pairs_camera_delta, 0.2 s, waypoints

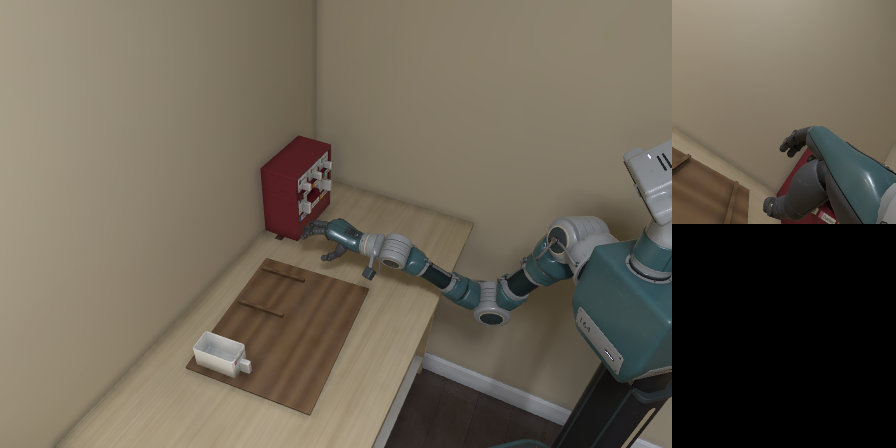R -54 58 1345, -69 32 65, -59 -76 -26, 67, tips 15 6 125, 24 87 125, 6 87 126, -10 40 66, -21 39 60. Base. Camera 1050, 2 -78 -63

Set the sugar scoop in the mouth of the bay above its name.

position x=-25 y=+37 z=-40 rotation rx=-0.4 ry=-0.1 rz=-1.1 grip=-1 thumb thumb_x=+0 thumb_y=+0 thumb_z=+0 index index_x=+0 index_y=+0 index_z=+0 middle middle_x=+0 middle_y=+1 middle_z=+0 little little_x=+0 little_y=+0 little_z=+0 | base forward=+0 left=+0 turn_left=+0.0
